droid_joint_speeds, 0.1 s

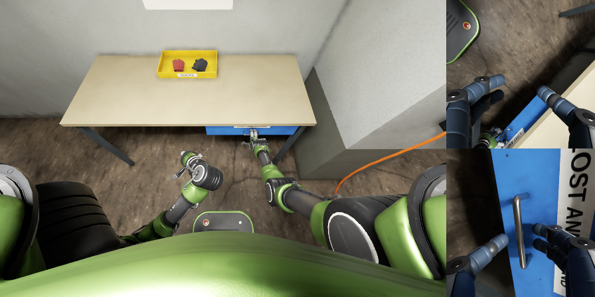R joints -3 16 48 -2 -41 4, 678 -196 701, 89 0 -45, 45 0 89, 32, tips 0 -25 145, 12 24 147, -12 24 147. L joints -47 -18 138 -62 -102 -117, 350 141 982, 26 22 -94, 72 60 34, 43, tips 0 31 145, 12 -29 147, -12 -30 147. Torso joints 658. Base. Head 0 63. Camera 96 0 1644, 45 0 -89, 0 -100 0

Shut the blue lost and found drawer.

[-0.01, -0.22, 0.39, 0.00, -0.17, 0.00, 0.75, 0.000, 0.000, 0.000, 0.000, 0.000, 0.000, 0.000, 0.000, 0.000, 0.00, 0.00, 0.00, 0.00, 0.00, 0.00, 0.66, 0.000, 0.000, 0.000, 0.000, 0.000, 0.000, 0.000, 0.000, 0.000, 0.000, 0.000, 0.000, 0.00, 0.00, 0.00]
